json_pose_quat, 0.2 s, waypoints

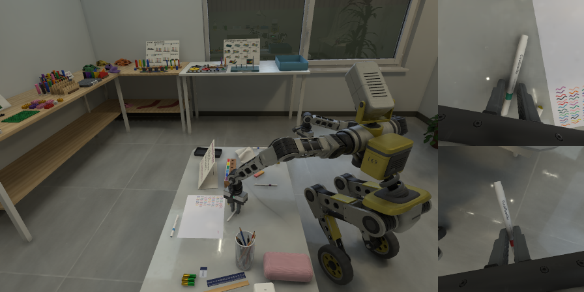R 500 -50 53, 0 0 -100, 100 2 0, 10. L 193 645 12, 0 0 -100, 85 53 0, 22. Base. Camera -654 1092 919, 80 -35 -49, -42 -91 -4
{"right": {"position": [0.500, -0.050, 0.053], "rotation": [0.000, 0.700, 0.715, -0.001], "gripper": 0.010}, "left": {"position": [0.193, 0.645, 0.012], "rotation": [0.000, 0.485, 0.875, -0.001], "gripper": 0.022}, "base": [0.000, 0.000, 0.000]}

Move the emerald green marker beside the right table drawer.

{"right": {"position": [0.499, -0.050, 0.053], "gripper": 0.000}, "left": {"position": [0.193, 0.645, 0.013]}}
